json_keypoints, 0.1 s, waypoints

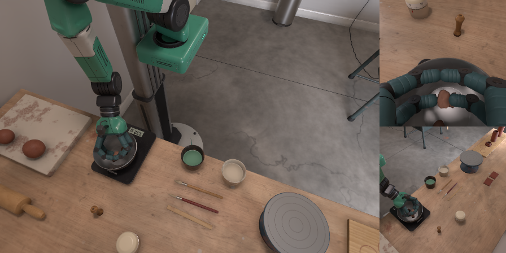R 60 -488 75, 26 -65 -71, -93 -37 0, 0, tips 18 -9 130, 18 4 130, -18 15 130, -18 -15 130. Camera 402 -653 749, -19 48 -86, 93 37 0
{"arm": {"points": [28.7, -410.3, 160.6, 69.8, -484.4, 75.1, 51.2, -491.9, 75.0], "thumb": [18.4, -8.7, 130.4], "index": [18.4, 4.4, 130.3], "middle": [-18.4, 15.3, 129.9], "ring": [-18.4, -14.8, 129.9]}}

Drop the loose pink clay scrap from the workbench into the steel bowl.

{"arm": {"points": [25.1, -411.7, 150.6, 66.0, -485.9, 65.1, 47.5, -493.4, 65.0], "thumb": [18.4, -7.2, 129.9], "index": [18.4, 1.6, 129.2], "middle": [-18.4, 13.6, 129.6], "ring": [-18.4, -13.1, 129.5]}}
